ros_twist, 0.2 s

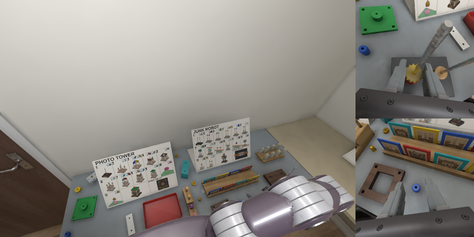R 190 -468 870, 61 36 -70, 49 -87 -1, 40. L 218 368 870, 61 -36 -71, -51 -86 1, 34. Base. Head -17 43. Camera 19 -25 1743, 70 -21 -68, -29 -96 0

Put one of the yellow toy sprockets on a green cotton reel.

right_twist: {linear: {x: 0.000, y: 0.000, z: 0.000}, angular: {x: 0.00, y: 0.00, z: 0.00}}
right_gripper: {position: 0.040}
left_twist: {linear: {x: 0.000, y: 0.000, z: 0.000}, angular: {x: 0.01, y: -0.02, z: 0.00}}
left_gripper: {position: 0.047}
cmd_vel: {linear: {x: 0.000, y: 0.000}, angular: {z: 0.00}}
head: {pan: 0.00, tilt: 0.00}
